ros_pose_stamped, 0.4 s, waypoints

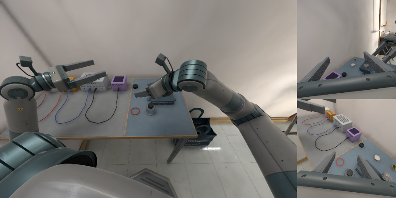R 463 184 200, 28 71 -65, 93 -37 -1, 82. L 438 410 288, 89 -46 -7, -46 -89 0, 128. Camera 128 31 527, 64 24 -73, 36 -93 0
right_pose: {position: {x: 0.4628, y: 0.1845, z: 0.1999}, orientation: {x: -0.753, y: -0.509, z: -0.345, w: 0.237}}
right_gripper: {position: 0.0819}
left_pose: {position: {x: 0.4375, y: 0.4100, z: 0.2880}, orientation: {x: 0.711, y: -0.174, z: 0.662, w: 0.161}}
left_gripper: {position: 0.1280}

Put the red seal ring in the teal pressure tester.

right_pose: {position: {x: 0.4594, y: 0.2502, z: 0.0417}, orientation: {x: -0.770, y: -0.574, z: -0.222, w: 0.166}}
right_gripper: {position: 0.0789}
left_pose: {position: {x: 0.4375, y: 0.4103, z: 0.2878}, orientation: {x: 0.710, y: -0.175, z: 0.663, w: 0.160}}
